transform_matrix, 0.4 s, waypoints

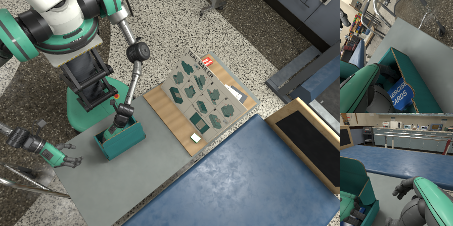R 513 -284 173, 16 57 -81, 99 -8 13, 49, tips 15 15 124, 24 79 126, 7 79 125, -10 40 66, -21 40 59. L 524 -116 20, 27 -1 -96, 4 100 0, 71, tips 15 -4 124, 24 -91 126, 6 -89 126, -10 -41 61, -21 -39 54. Base. Camera 842 -184 1141, -21 32 -92, 64 76 12
right matrix: -0.009 0.987 0.158 0.513 0.818 -0.083 0.569 -0.284 0.574 0.134 -0.807 0.173; gripper: 0.049; thumb: 0.015 0.015 0.124; index: 0.024 0.079 0.126; middle: 0.007 0.079 0.125; ring: -0.010 0.040 0.066; little: -0.021 0.040 0.059
left matrix: -0.963 0.044 0.266 0.524 0.042 0.999 -0.013 -0.116 -0.266 -0.001 -0.964 0.020; gripper: 0.071; thumb: 0.015 -0.004 0.124; index: 0.024 -0.091 0.126; middle: 0.006 -0.089 0.126; ring: -0.010 -0.041 0.061; little: -0.021 -0.039 0.054
base: 0.000 0.000 0.000

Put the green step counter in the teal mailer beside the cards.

right matrix: -0.009 0.988 0.154 0.513 0.816 -0.082 0.572 -0.283 0.578 0.131 -0.805 0.172; index: 0.024 0.079 0.125; middle: 0.007 0.079 0.126; little: -0.022 0.040 0.059
left matrix: -0.964 0.033 0.264 0.524 0.031 0.999 -0.012 -0.116 -0.264 -0.004 -0.964 0.065; gripper: 0.069; thumb: 0.015 -0.005 0.124; index: 0.024 -0.089 0.126; middle: 0.006 -0.090 0.126; ring: -0.010 -0.041 0.064; little: -0.021 -0.039 0.058
base: -0.001 0.000 0.000
